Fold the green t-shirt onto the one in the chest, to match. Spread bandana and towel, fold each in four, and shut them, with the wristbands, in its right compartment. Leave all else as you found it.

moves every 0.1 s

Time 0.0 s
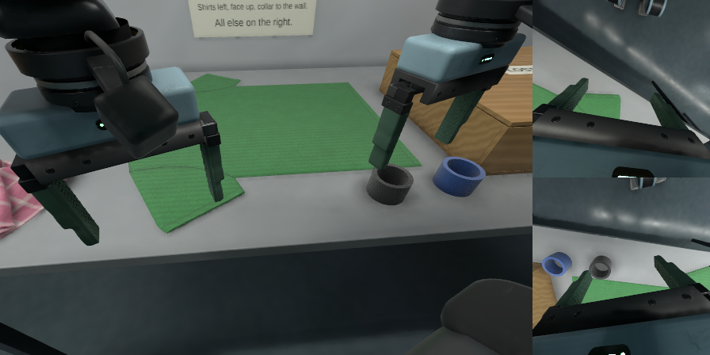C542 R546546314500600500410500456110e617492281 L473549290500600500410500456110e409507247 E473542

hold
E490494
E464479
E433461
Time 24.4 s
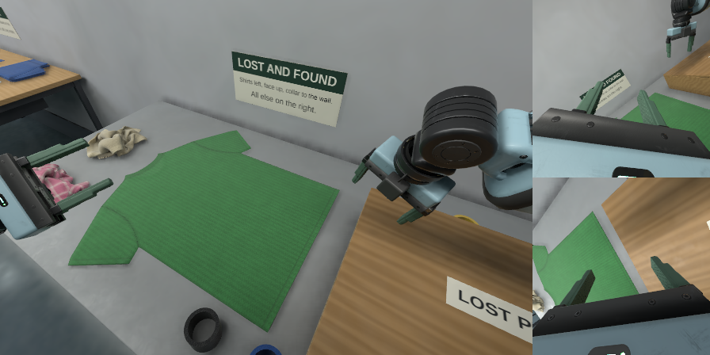C543 R555590330500594534564526427099e623553279 L432562325580488559550570448060e358575222 E500543

E432495
E402493
E386492
E387492
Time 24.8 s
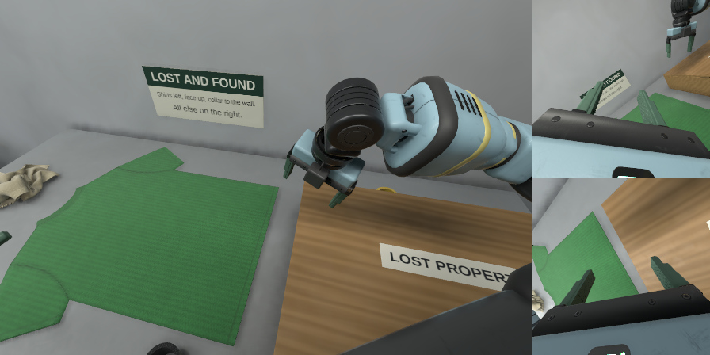C542 R516590343488594532585526454099e597554319 L403562295554488583565570469060e369576173 E479541

E407493
E441496
hold
hold
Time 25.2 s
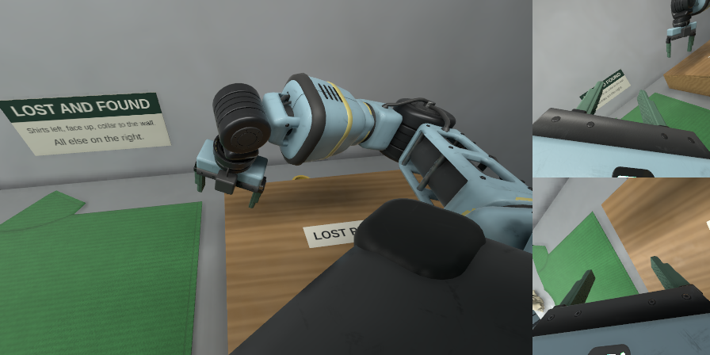C540 R479591342479594527595526483099e563554345 L387563261525488596571570491060e393576134 E461540

hold
hold
hold
hold
R512505517499499498500
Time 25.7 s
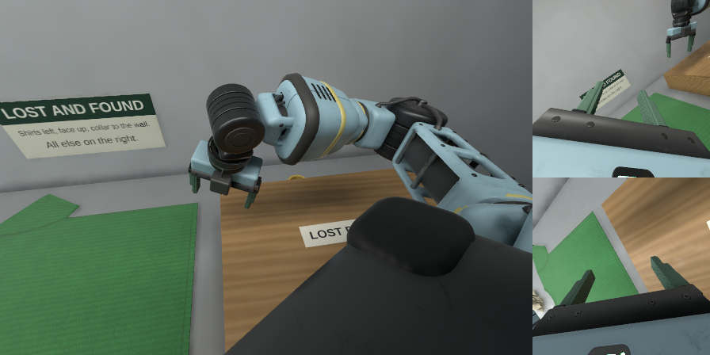C540 R478591342478594526595526485099e562554346 L386563260523488596571570492060e394576133 E460540

R524511534498499497500
R530514540497499497500
R530513540498499496500
R528512540498499496500
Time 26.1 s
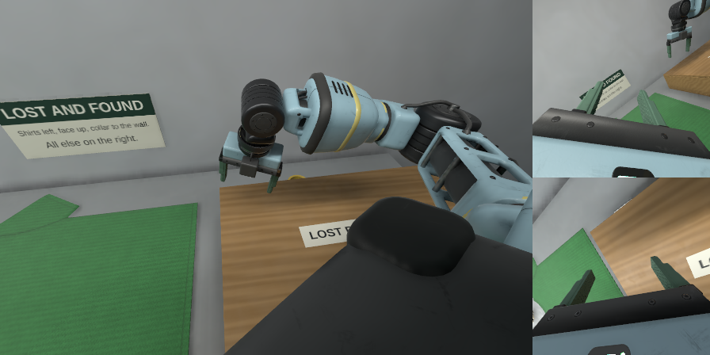C540 R491597360484596522597520486099e574555343 L386563260523488596571570492060e394576133 E460540

R527513539498499497500
R528513539498499497500
R529513540498498496500
R529512540498498496500
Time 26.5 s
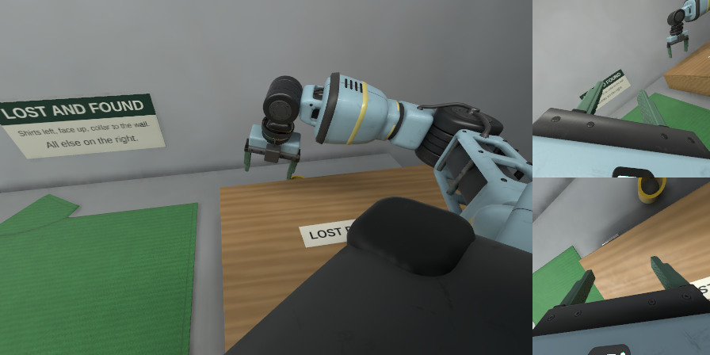C540 R502602375487597519598515487099e582556340 L386563260523488596571570492060e394576133 E460540

R528513540498499496500e506498498
R528513540498499496500e502498499
R528513540498499497500e499500500
R528512540498499497500
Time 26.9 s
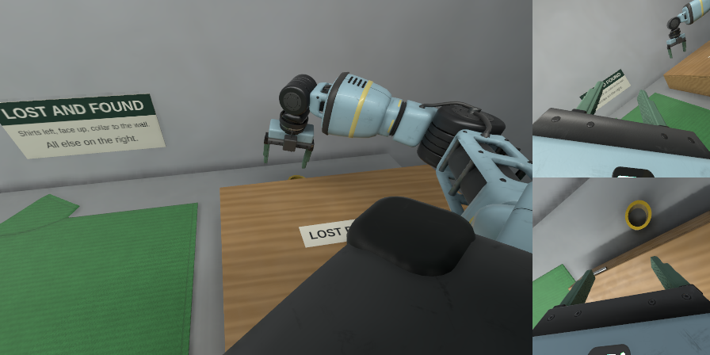C540 R515608392492599515599510488099e582556340 L386563260524488596571570492060e394576133 E460540

R529513540498499496500
R528513540499499496500
R526512537499499496500
R516507522
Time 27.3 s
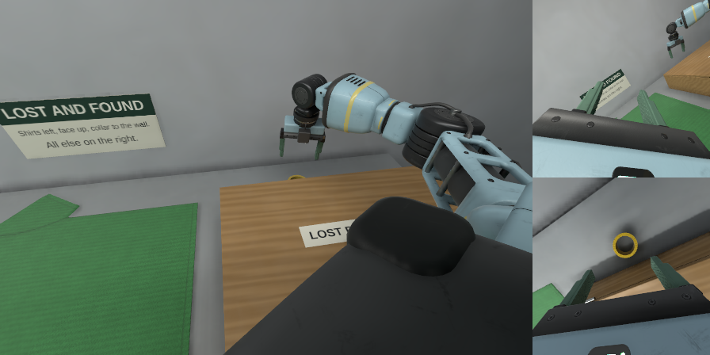C540 R528613409497599512599504490099e577557342 L386563260523488596571570492060e394576133 E460540

R505502507
hold
hold
R501517504
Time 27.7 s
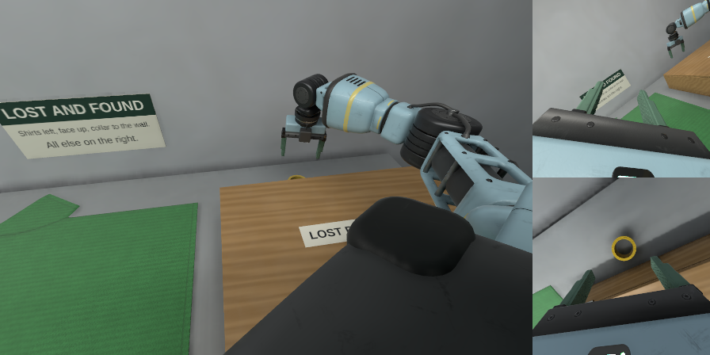C540 R530614411498599512599503490099e576557342 L386563260524488596571570492060e394576133 E460540

R502534508
R502541509
R502538508
R502534505
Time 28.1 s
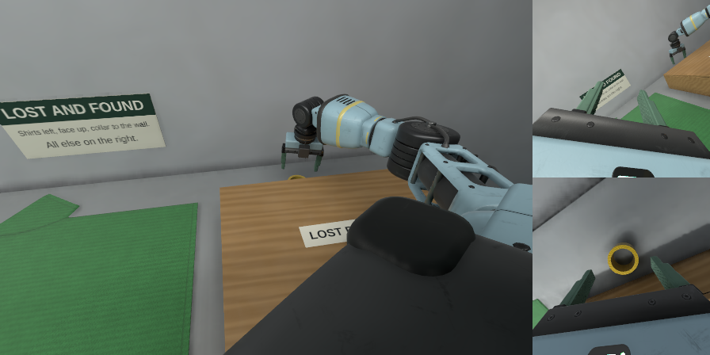C540 R531632414498599512599503490099e571564343 L386563260523488596571570492060e394576133 E460540

R500529502
R499526501500500500500
R500526501e490508500
R500527501
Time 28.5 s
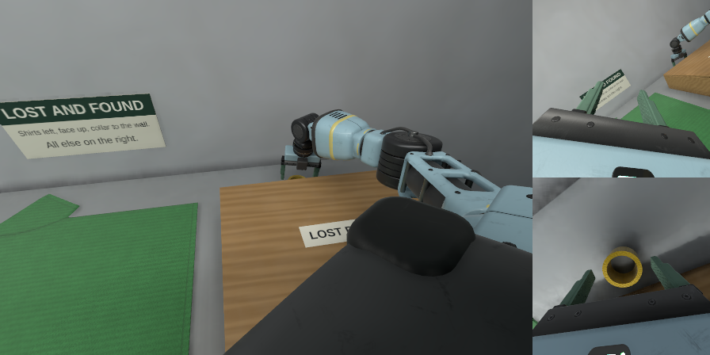C540 R531643415499599512599503490099e566569342 L386563260523488596571570492060e394576133 E460540

R500524501
R500515500
hold
hold
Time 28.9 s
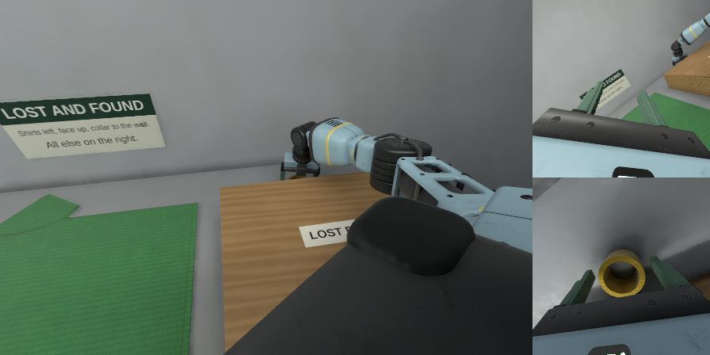C540 R531649415498599512599503490099e563572342 L386563260523488596571570492060e394576133 E460540

R500500500500500500497
hold
R500500500500500500497
R500500500
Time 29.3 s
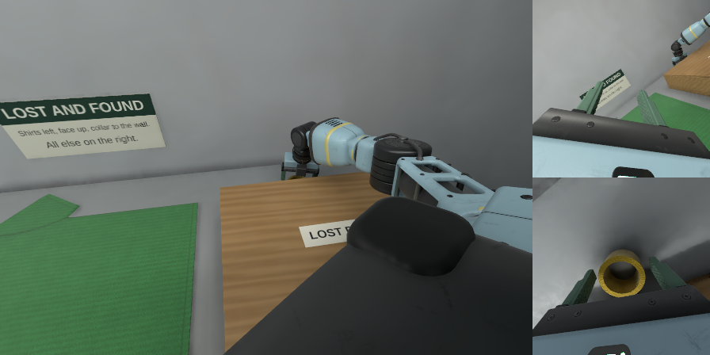C540 R531649415498599512599503490094e563572342 L386563260523488596571570492060e394576133 E460540

R500500500500500500497
hold
R500500500500500500497
hold
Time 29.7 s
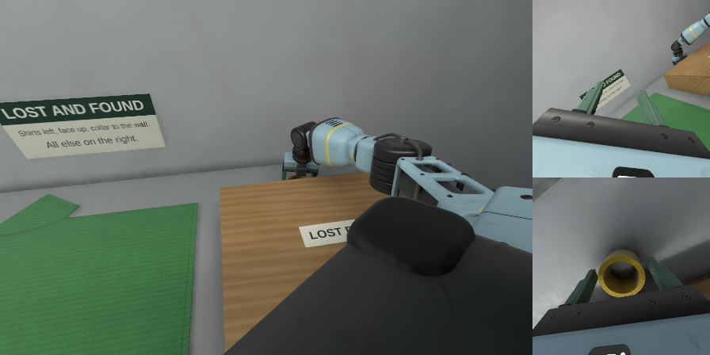C540 R531649415498599512599503490088e563572342 L386563260523488596571570492060e394576133 E460540

R500500500500500500497
hold
R500500500500500500497
hold
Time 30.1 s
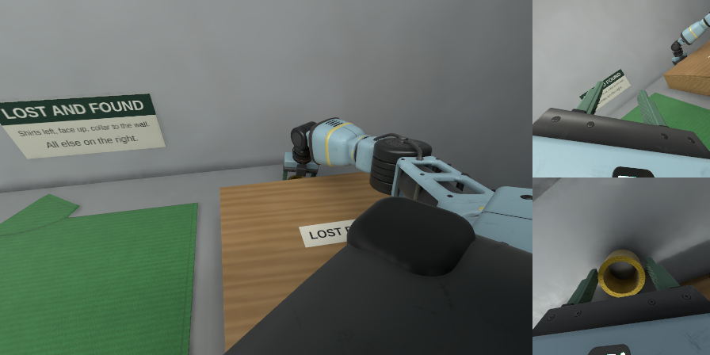C540 R531649415498599512599503490082e563572342 L386563260523488596571570492060e394576133 E460540

R500500500500500500497
hold
R500500500500500500497
hold
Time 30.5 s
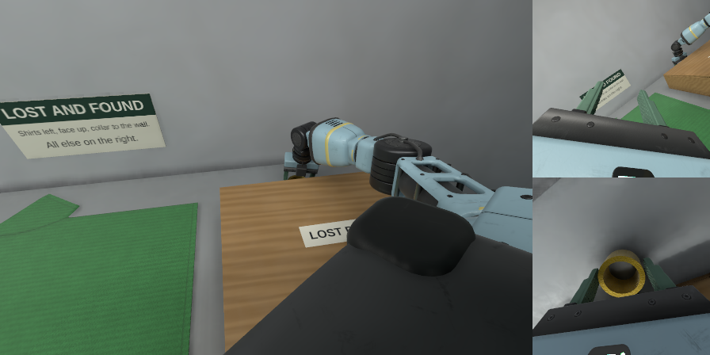C540 R531649415498599512599503490076e563572342 L386563260523488596571570492060e394576133 E460540

R500500500500500500497
hold
R500500500500500500497
hold
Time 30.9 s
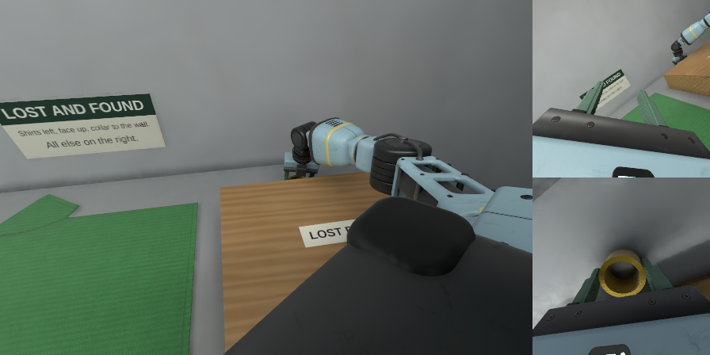C540 R531649415498599512599503490071e563572342 L386563260523488596571570492060e394576133 E460540

R500500500500500500497
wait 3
R500479500
R501458500
R502449500
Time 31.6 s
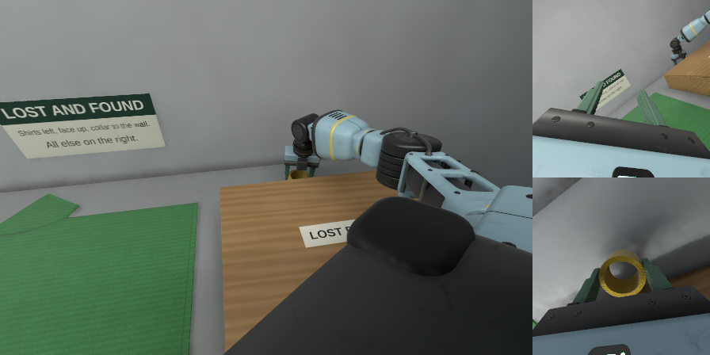C540 R531640415498599512599503490070e567568342 L386563260524488596571570492060e394576133 E460540

R501451498
R501450499
R499451498499498500500e509479501
R493457487499492500500e513481499
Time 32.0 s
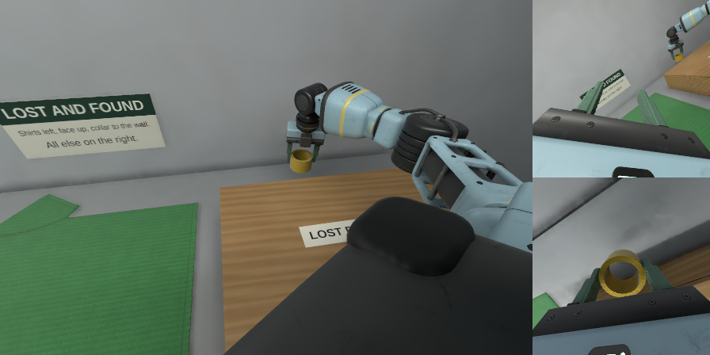C540 R531618414498599512600503491070e573559343 L386563260523488596571570492060e394576133 E460540

R486463474500486500500
R483465468500483500500
R483469468500483500500
R484480471500483500500
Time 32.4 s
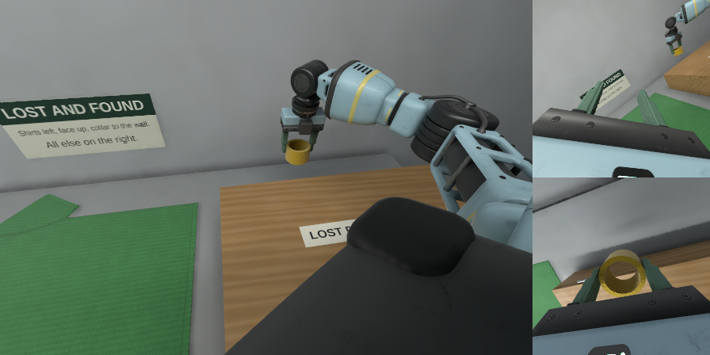C540 R524602402495599511599503514070e580553341 L386563260524488596571570492060e394576133 E460540

R486491473500483500500
R487496474499483500500
R487497475499483500500
R487497474500483500500
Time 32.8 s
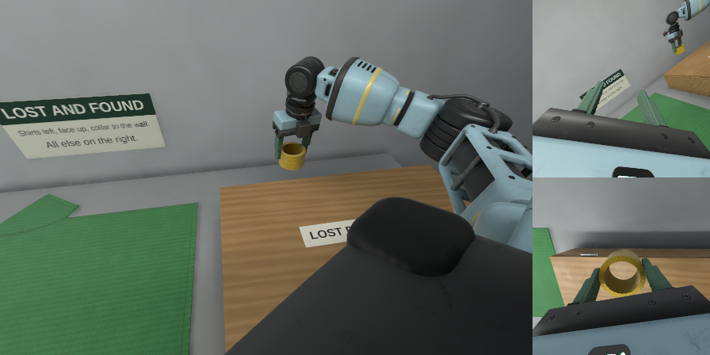C540 R518599391493599509592503539070e583553340 L386563260524488596571570492060e394576133 E460540

R487496474500483500500
R487496474499483500500
R487497474499483500500
R487497475500483500500e501496500
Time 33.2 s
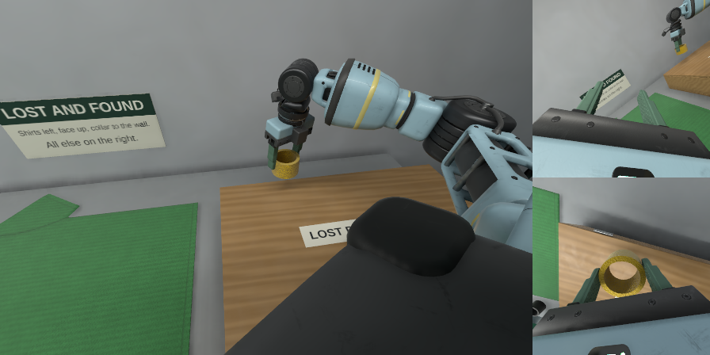C540 R512598379490599507579503562070e584553340 L386563260523488596571570492060e394576133 E460540

R488496475500483500500
R488495474500483500500
R488496476500484500500
R493498485499490500500
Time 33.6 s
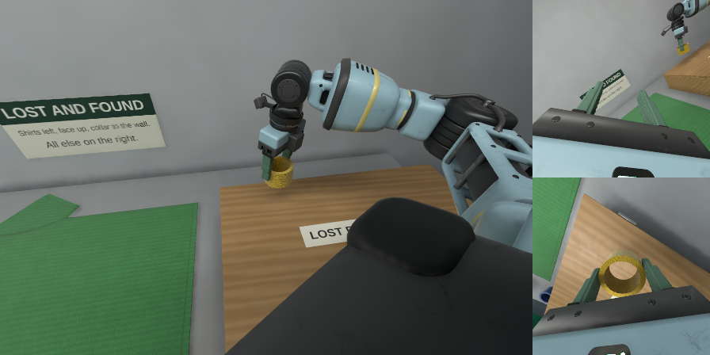C540 R507596370489599505563503578070e584552340 L386562260523488596571570492060e394576133 E460540

R497500495
hold
hold
hold
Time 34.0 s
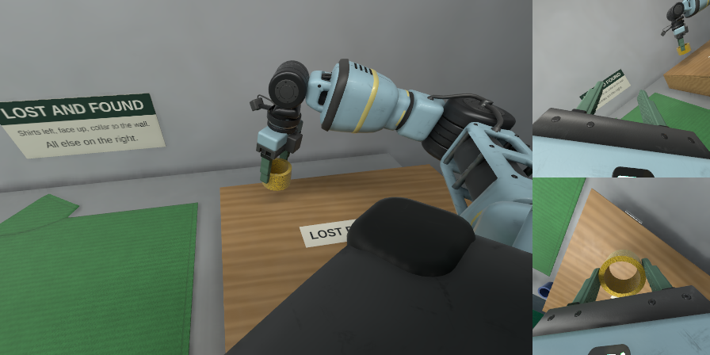C540 R506596367489599504558504581070e583552340 L386562260523488596571570492060e394576133 E460540

B499501495
B498503487
B497504477
B497506468
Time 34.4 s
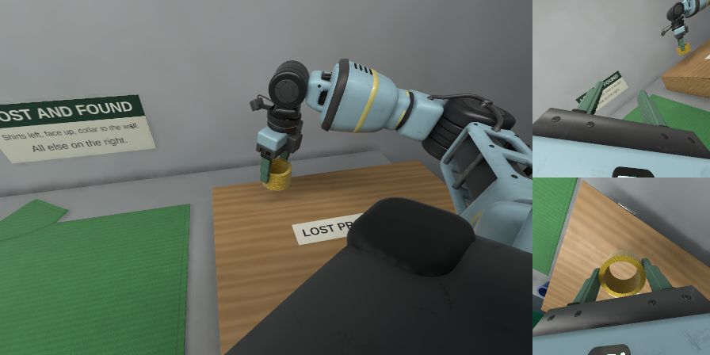C540 R506596367489599504558504581070e583552340 L386563260524488596571570492060e394576133 E460540

B496508460
R500500500 B495509452
B494510444
B493512438
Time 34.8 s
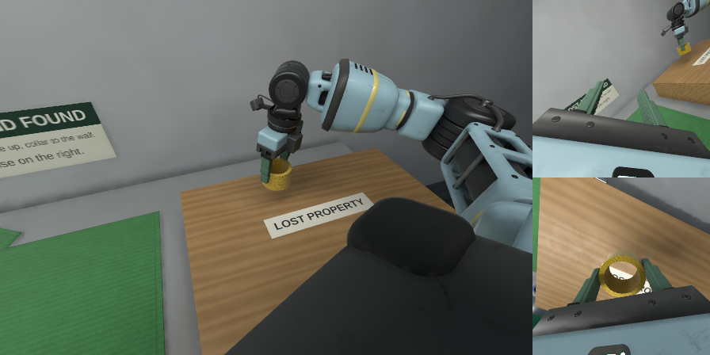C540 R506596367489599504558504581070e581552342 L386562260524488596571570492060e396576131 E460540

B492513433
B492514428
B492515424
B492515422
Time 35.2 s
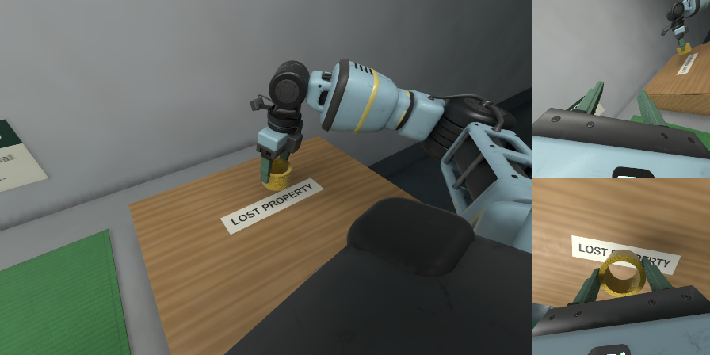C540 R506596367489599504558504581070e580552343 L386562260524488596571570492060e397576130 E460540

B492515420
B491515419
B491515420
B492515423
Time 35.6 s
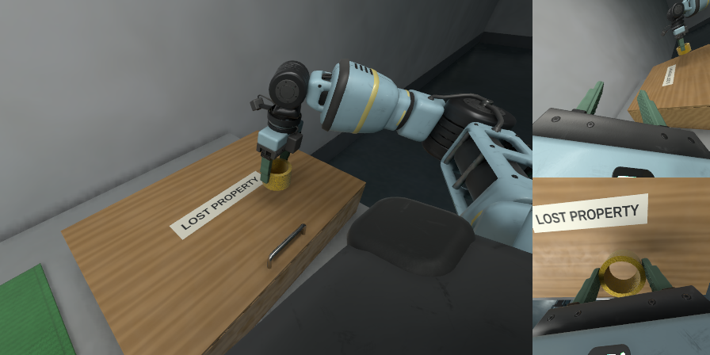C540 R506596367489599504558504581070e580552343 L386562260524488596571570492060e397576130 E460540

B492515425
B492514429
B493513435
B494511441
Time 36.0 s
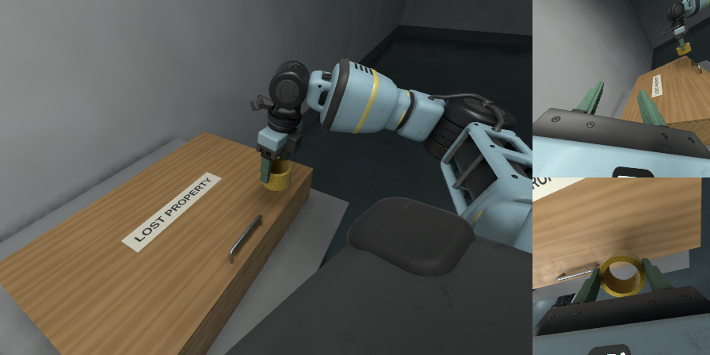C540 R506596367489599504558504581070e584552340 L386562260524488596571570492060e394576133 E460540

B494510447
B495509454
B496507462
B497505471
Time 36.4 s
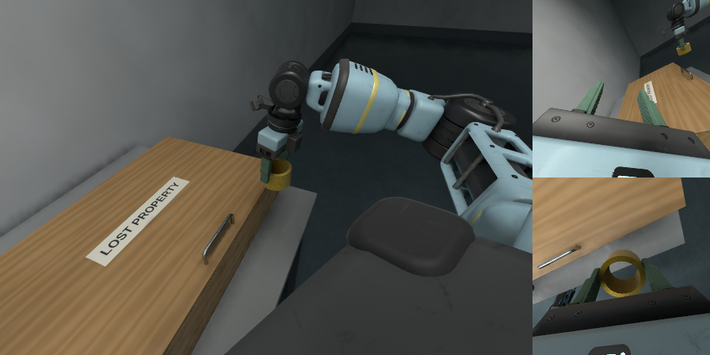C540 R506596367489599504558504581070e582552341 L386563260524488596571570492060e395576132 E460540

B498503481
B499502490
hold
hold
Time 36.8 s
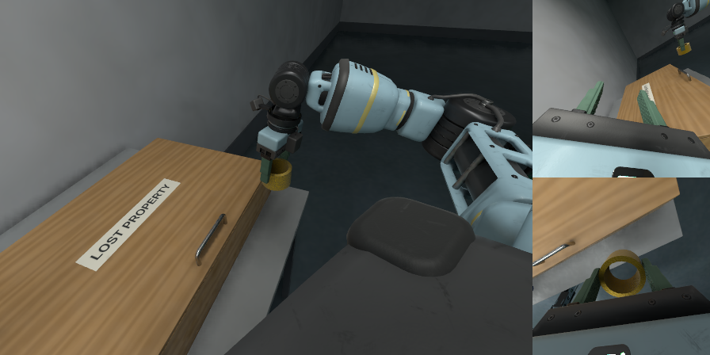C540 R506596367489599504558504581070e584552340 L386563260523488596571570492060e394576133 E460540

hold
hold
E502500
E518500
E547500
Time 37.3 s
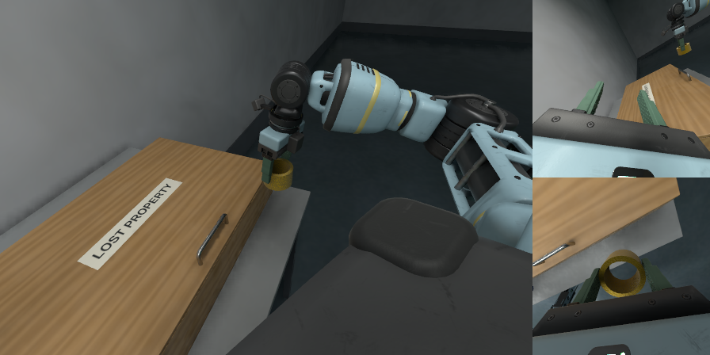C540 R508596367489599504560504580070e585552339 L387562262525488596571570490060e392576135 E461540

E580500
E606500
E616500
E607500
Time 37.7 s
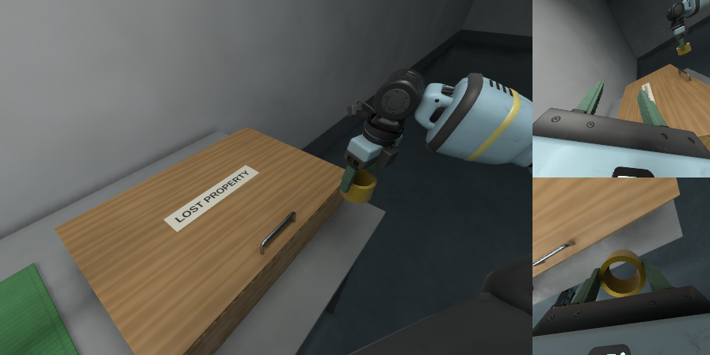C540 R561596353491599508586504551070e622552296 L409563302560488579562570464060e365576183 E484540

E581500
hold
hold
hold
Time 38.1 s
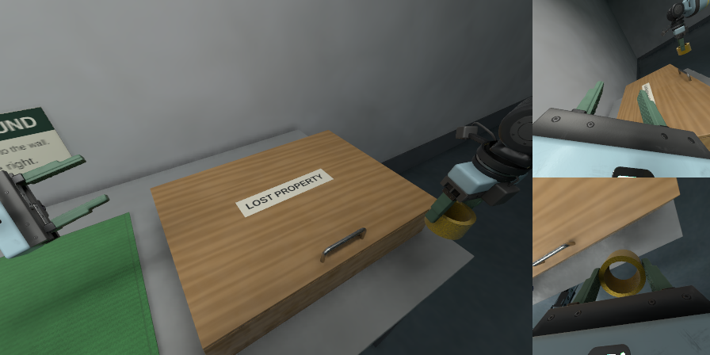C540 R593596331494599510597504526070e636552260 L433562324580488559549570448060e358576221 E500540

hold
hold
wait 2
R500521500
R499541501
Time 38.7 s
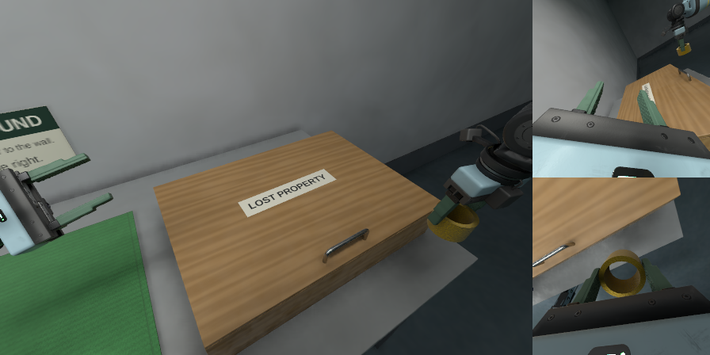C540 R594596331494599510597504525070e636553259 L433562325580488559549570448060e358576222 E500540

R499549501
R499548501
R499548500
R499548501501500500500
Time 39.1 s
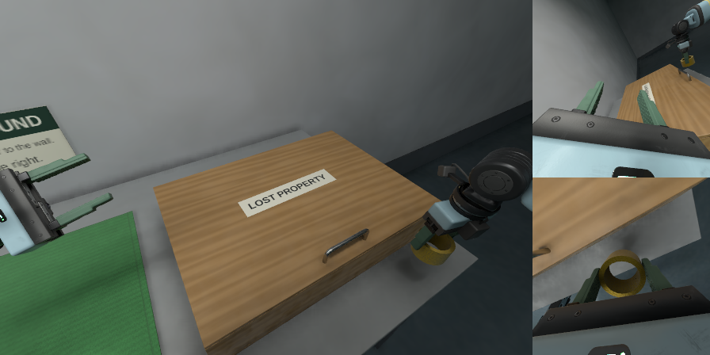C540 R593621331494599510597503525070e635560259 L433562325580488559549570448060e358576222 E500540

R499548501e496513502
R499546501e495512504
R499536501
R500527500
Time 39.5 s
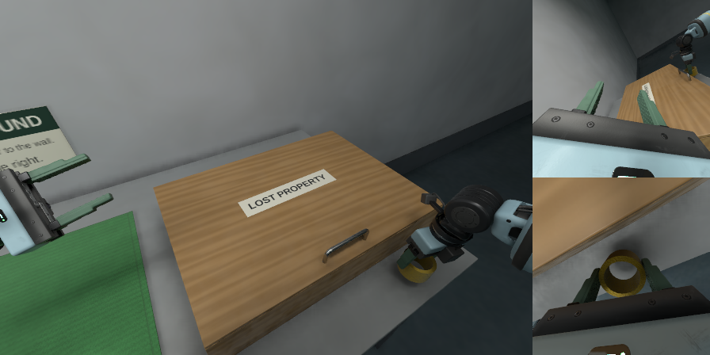C540 R593640331494599510597503525070e633566261 L433563325580488559549570448060e358576222 E500540

R500521500
R500520500500500501524
R500513500
hold
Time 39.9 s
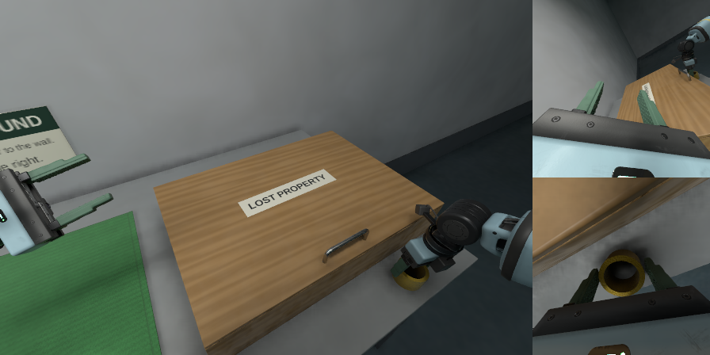C540 R594648331494599510597504525078e632569261 L433563325580488559549570448060e358576222 E500540

hold
hold
hold
R500478499
